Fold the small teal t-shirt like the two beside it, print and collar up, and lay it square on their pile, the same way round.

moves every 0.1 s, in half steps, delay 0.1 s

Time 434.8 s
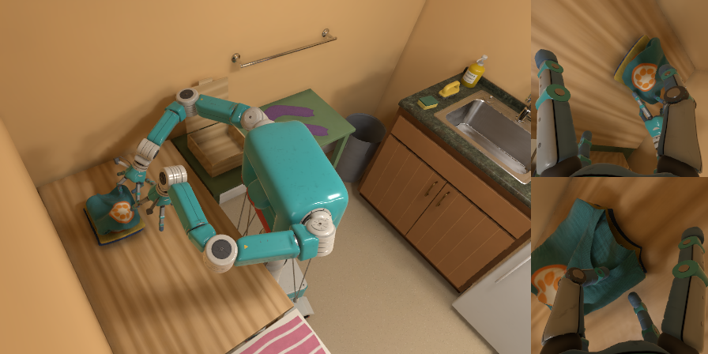C549 R412830494461587469570550551042t500472623i595500609m500527623r407500611e464774575 L447794454463592511416471454126t500573623i594500610m500427623r404500608e508758390

R507494505
R505494504
R505494504
R505490504
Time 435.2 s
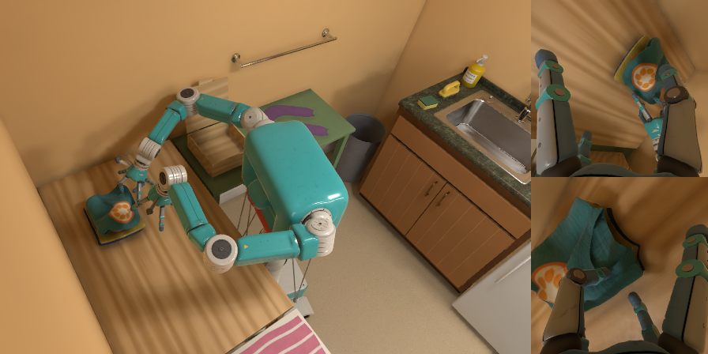C549 R413830495461587469570550551040t500473623i596500608m500527623r407500611e464774576 L447794454463592511416471454126t500573623i594500610m500427623r404500608e508758390

R504484501501500498500
R502474501501500496500
R501468503504500495500
R501464503504500495500
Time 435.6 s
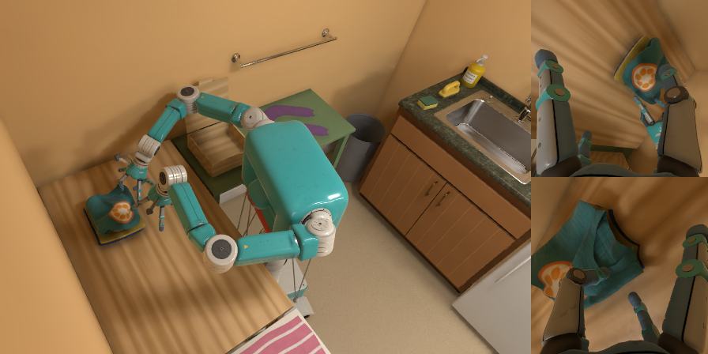C549 R413825495463588471571547551040t500473623i596500608m500527623r407500611e464771576 L447794454463592511416471454126t500573623i594500610m500427623r404500608e508758390

R499460502504500495500
R497458501505500493500
R494456500507502492500
R492458497507502492500
